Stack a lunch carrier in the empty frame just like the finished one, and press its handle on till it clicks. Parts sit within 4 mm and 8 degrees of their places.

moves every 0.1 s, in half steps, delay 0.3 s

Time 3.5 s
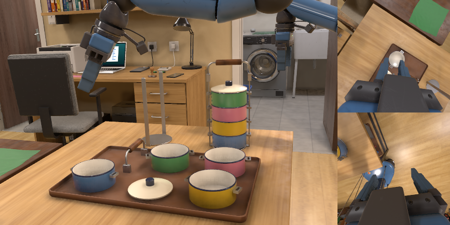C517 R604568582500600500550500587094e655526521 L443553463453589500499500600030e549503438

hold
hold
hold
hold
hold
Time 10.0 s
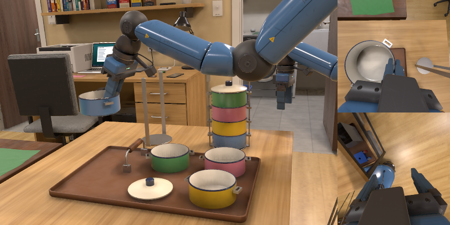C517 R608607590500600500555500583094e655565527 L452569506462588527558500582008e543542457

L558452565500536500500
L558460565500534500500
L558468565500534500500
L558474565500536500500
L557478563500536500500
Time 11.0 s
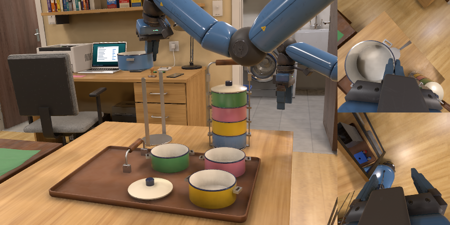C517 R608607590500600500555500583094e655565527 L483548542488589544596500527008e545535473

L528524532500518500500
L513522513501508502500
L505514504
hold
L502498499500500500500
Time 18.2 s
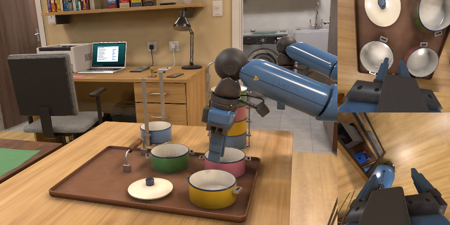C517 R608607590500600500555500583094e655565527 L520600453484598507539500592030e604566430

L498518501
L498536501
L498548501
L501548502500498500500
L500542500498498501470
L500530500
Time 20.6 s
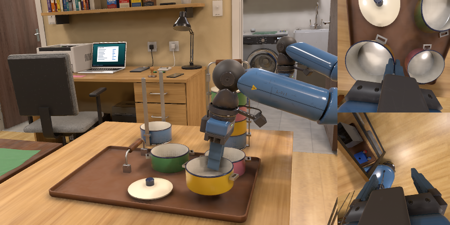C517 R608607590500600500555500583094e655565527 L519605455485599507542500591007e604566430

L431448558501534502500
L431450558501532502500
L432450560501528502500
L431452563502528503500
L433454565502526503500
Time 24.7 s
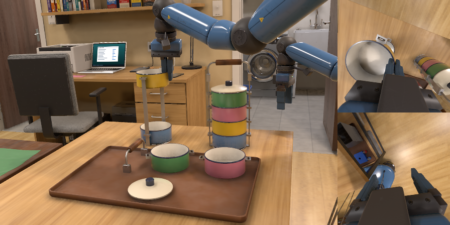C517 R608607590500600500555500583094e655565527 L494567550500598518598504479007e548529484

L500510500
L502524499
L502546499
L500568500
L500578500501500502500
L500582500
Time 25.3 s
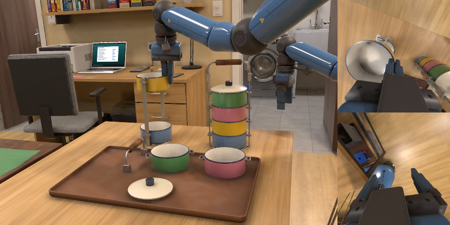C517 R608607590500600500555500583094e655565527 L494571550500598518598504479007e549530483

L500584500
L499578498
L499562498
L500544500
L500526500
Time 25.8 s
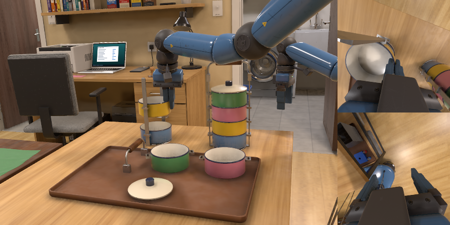C517 R608607590500600500555500583094e655565527 L494594550500598518598504479007e550533482

L502516499500500500523
hold
L500500500
hold
hold
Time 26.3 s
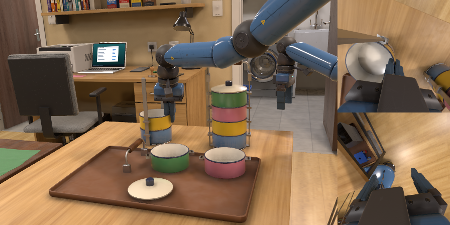C517 R608607590500600500555500583094e655565527 L495604550500598518598504479007e549531483

hold
hold
hold
L500486500
L500472500
L500456500
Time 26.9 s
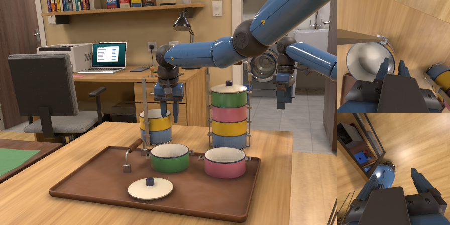C517 R608607590500600500555500583094e655565527 L494604550500598518598504479030e549531483

L502448496
L504452485500494500500
L507464467500486500500
L513474443499476498500
L516480424499468498500
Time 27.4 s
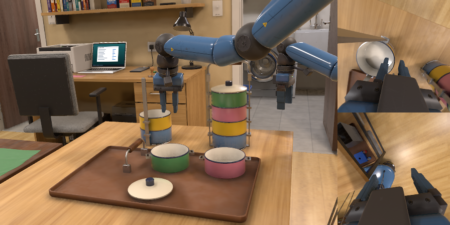C517 R608607590500600500555500583094e655565527 L494595550500598518598504479030e550533482

L517488414499466498500
L519496410499466498500
L521504406499464498500
L522510403499464498500
L522512403499464498500
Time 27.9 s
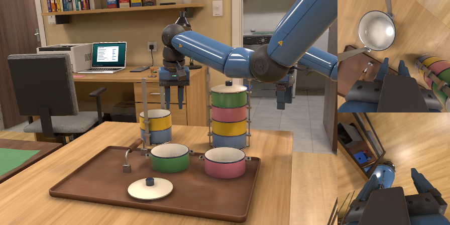C517 R608607590500600500555500583094e655565527 L498588533496598517600504502030e558546470

L525514404499464498500
L529518403501464497500
L531518407501464497500
L535516409499466498500
L535514412500466500500
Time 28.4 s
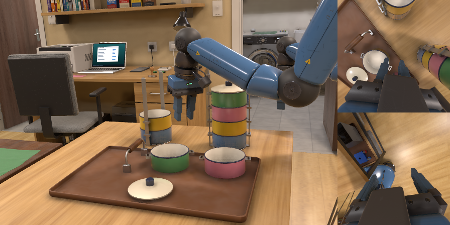C517 R608607590500600500555500583094e655565527 L505590505491599515592502539030e570558453

L537514415502464499500
L537516419502464499500
L536518425500468500500
L532520433499472498500
L520522455499480498500
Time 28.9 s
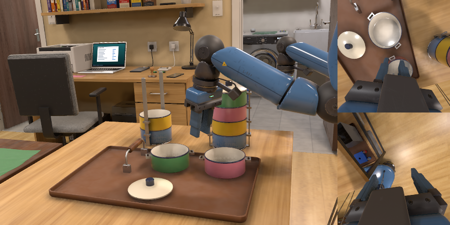C517 R608607590500600500555500583094e655565527 L515594480488598513574500568030e586564439

L512522478500488500500
L504514492
L501506497
hold
hold
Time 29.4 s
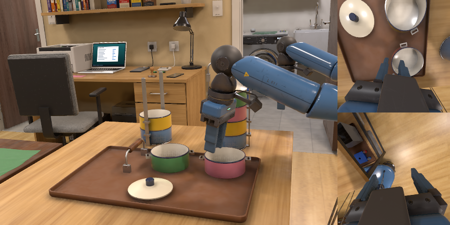C517 R608607590500600500555500583094e655565527 L521600467486598511559500581030e599566431

L500508500
L500518500
L500536500
L500548500
L502548499
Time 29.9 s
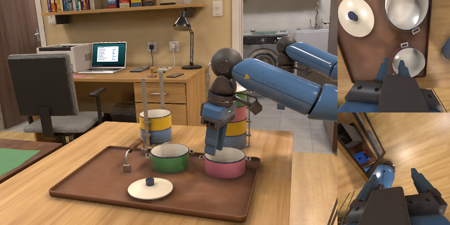C517 R608607590500600500555500583094e655565527 L521602467486598510559500581030e600566431

L502542499500500500470
L500530500
L500520500
L500510500
hold
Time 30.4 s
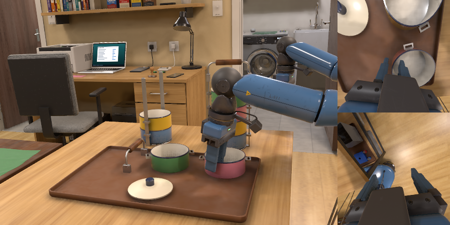C517 R608607590500600500555500583094e655565527 L521614467486599510559500581030e602566430

hold
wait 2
L500486500
L500470500
L497450502500498500500
L492434503500496500500
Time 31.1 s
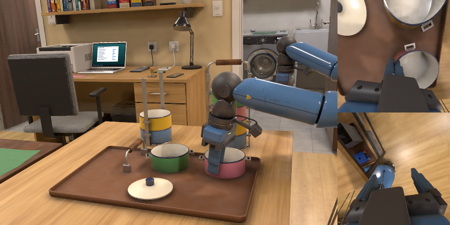C517 R608607590500600500555500583094e655565527 L521615467486598510559500581007e602566430

L476432504500488500500
L458438509501480502500
L435446517501472502500
L417454524501466502500
L409462532501464502500
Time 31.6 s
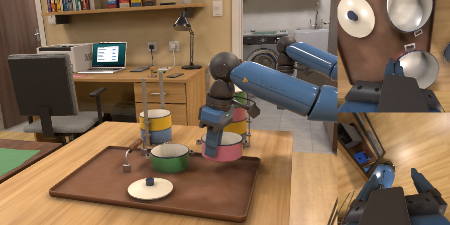C517 R608607590500600500555500583094e655565527 L518602468485598509555501583007e598566432

L406464536502466503500
L409464540502468503500
L411464543502468503500
L414464548501468502500
L416462551501468502500
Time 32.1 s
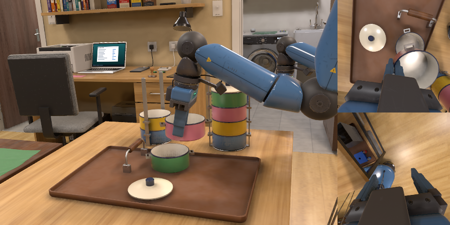C517 R608607590500600500555500583094e655565527 L496590475481598505527501596007e575562442

L420458554499470503500
L424456556501470502500
L430454561501470502500
L436450567501470502500
L444446571501470502500
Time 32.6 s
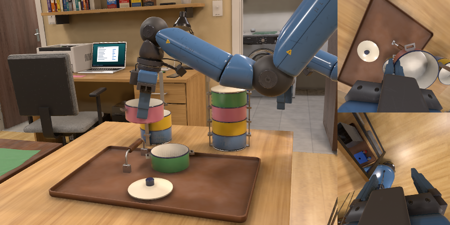C517 R608607590500600500555500583094e655565527 L472580488479598498497501600007e552549455

L456444575501472502500
L473444581501472502500
L491444583503472501500
L515448579503474501500
L534452576502476499500
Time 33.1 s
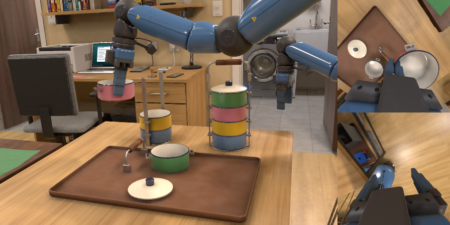C517 R608607590500600500555500583094e655565527 L456566507480598492468501595007e534525471

L553462568503480498500
L568470562503482498500
L585482554502484496500
L592490547501488497500
L591502535502492499500
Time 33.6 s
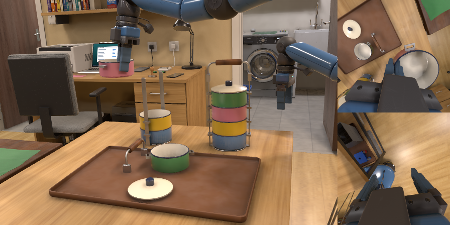C517 R608607590500600500555500583094e655565527 L461553528483598489446500584007e533507485

L583512526502492499500
L559516516
L532516508501498497500
L511512502
L502504499
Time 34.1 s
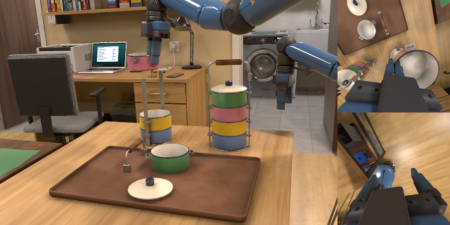C517 R608607590500600500555500583094e655565527 L482552539486598488438500578007e545518490

hold
L500498500501500502500
hold
L502500499
L501510497
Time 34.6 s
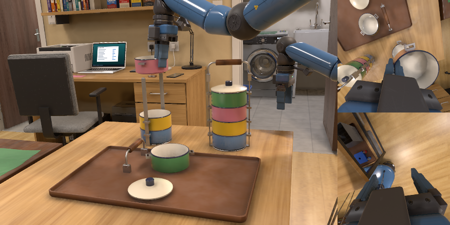C517 R608607590500600500555500583094e655565527 L489555541487599488436501577007e547520490

L501524497501500502500
L501534497
L502538499
L502534499
L500524500
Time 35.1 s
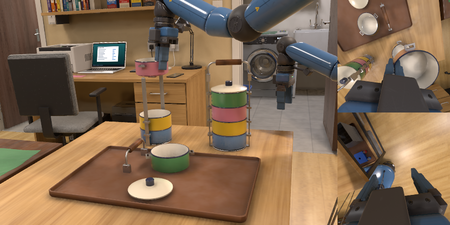C517 R608607590500600500555500583094e655565527 L489558541487598489436500577007e548522490

L500516500
L500512500
L500506500
hold
hold
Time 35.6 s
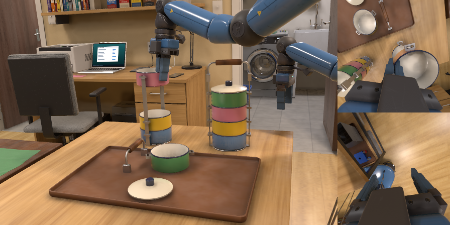C517 R608607590500600500555500583094e655565527 L489566540486598489436500577007e549525488

L502510499
L502524499
L500546500
L500562500
L500574500
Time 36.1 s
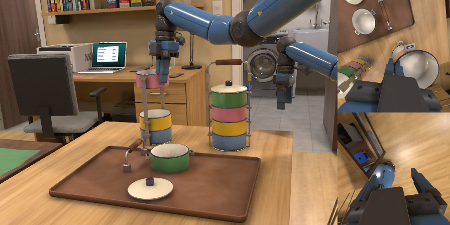C517 R608607590500600500555500583094e655565527 L489568540486598489436500577007e549525488

L500572500
L500558500
L500540500
L501524502
L501514502500500500523
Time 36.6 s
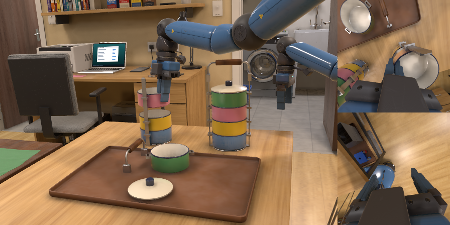C517 R608607590500600500555500583094e655565527 L489585540486598488436500577007e550527487

L500506500
hold
hold
hold
hold
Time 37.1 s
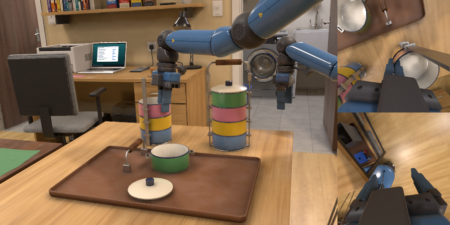C517 R608607590500600500555500583094e655565527 L489592541487598488436500577007e549526488

hold
hold
L502484499
L502468499
L500454500
L501448494500502500500
